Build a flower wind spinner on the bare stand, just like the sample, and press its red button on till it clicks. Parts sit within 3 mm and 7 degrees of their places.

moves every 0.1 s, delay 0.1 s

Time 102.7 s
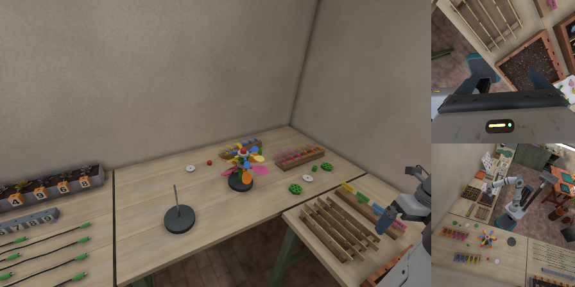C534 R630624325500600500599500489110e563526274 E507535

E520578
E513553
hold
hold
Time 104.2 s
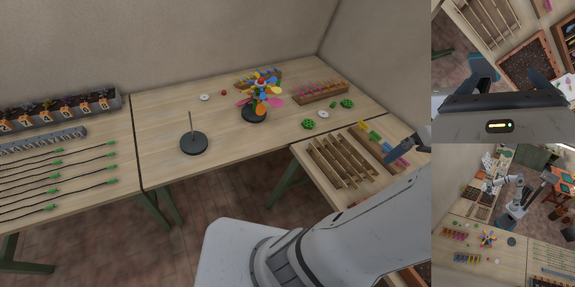C552 R637617318500600500598500482110e566519271 E511553

R500478500e500479500
R500480500e500479500
R500480500e500479500
R500481500e500480500
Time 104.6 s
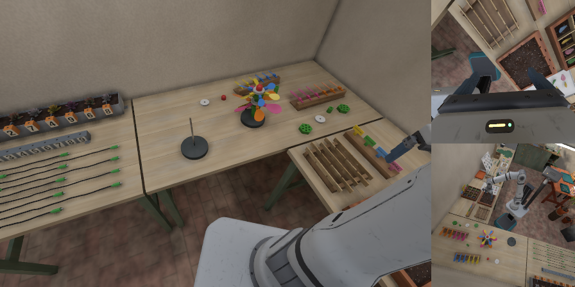C552 R637616318500600500598500482110e566519271 E511553

R500481500e500480500
R500481500e500480500
R500481500e501480500
R500486500e502480501
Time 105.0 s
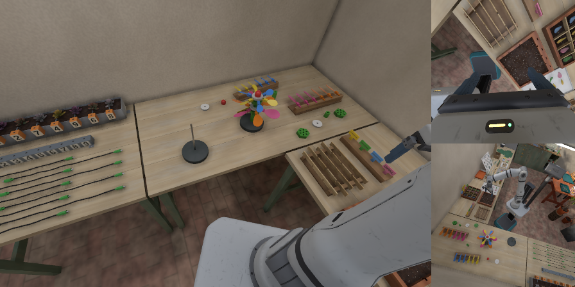C552 R637616318500600500598500482110e566519271 E511553

R500493500e502488501
hold
hold
hold
